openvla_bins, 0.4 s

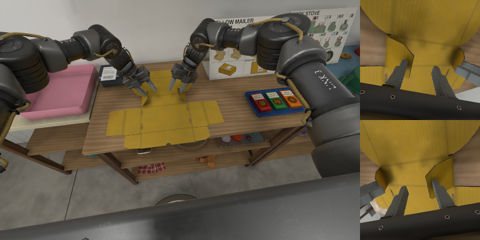R -20 -155 715, -43 57 70, 89 14 43, 50. L -150 -140 704, 42 47 77, 89 -35 -28, 50. Base. Head -8 55. Camera 573, 0 -57 -82

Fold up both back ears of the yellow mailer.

116 141 143 127 123 132 116 140 138 144 129 133 125 116 128 128 128 128 128
